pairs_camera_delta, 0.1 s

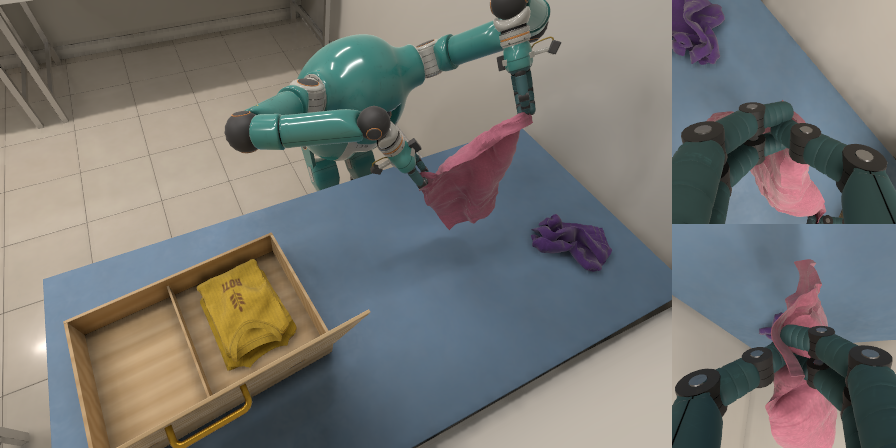R 225 -111 983, 61 45 65, -12 -76 64, 0, tips 0 -3 141, 12 6 144, -12 5 144. L 438 -262 889, 31 89 32, -39 43 -81, 0, tips 0 -1 140, 12 -2 143, -12 -2 144. Base. Camera 1030, 5 -57 -82

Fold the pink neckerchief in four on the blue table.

R: position x=-10 y=-5 z=-14 rotation rx=-3.8 ry=-2.7 rz=+1.0 thumb thumb_x=+0 thumb_y=+18 thumb_z=-12 index index_x=+0 index_y=-17 index_z=-8 middle middle_x=+0 middle_y=-16 middle_z=-8 | L: position x=+0 y=+2 z=+10 rotation rx=+0.0 ry=-6.7 rz=-1.4 grip=+1 thumb thumb_x=+0 thumb_y=-17 thumb_z=-12 index index_x=+0 index_y=+15 index_z=-8 middle middle_x=+0 middle_y=+15 middle_z=-9 | base forward=+0 left=+0 turn_left=+0.0
